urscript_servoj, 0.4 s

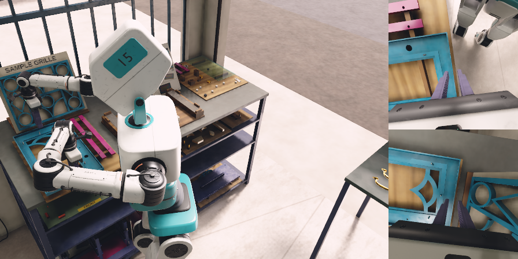R joints 83 43 -71 35 76 -94 -39, 580 -509 67, 0 0 -100, 49 -87 0, 28. L joints 98 -7 -100 88 99 -80 123, 354 -110 66, -1 0 -100, -49 87 1, 28. Torso joints 372. Base. Camera 66 958 1123, -16 -77 -61, -99 17 4
servoj([1.4472, 0.7504, -1.2473, 0.6040, 1.3186, -1.6340, -0.6796]) # right
rq_move(199) # right
servoj([1.7107, -0.1187, -1.7415, 1.5344, 1.7256, -1.3947, 2.1414]) # left
rq_move(199) # left
set_torso([0.372])
set_base([0.000, 0.000, 0.0000])

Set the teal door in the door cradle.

servoj([1.4335, 0.7561, -1.2441, 0.6085, 1.3199, -1.6240, -0.6809]) # right
servoj([1.7001, -0.1188, -1.7502, 1.5365, 1.7133, -1.3839, 2.1448]) # left
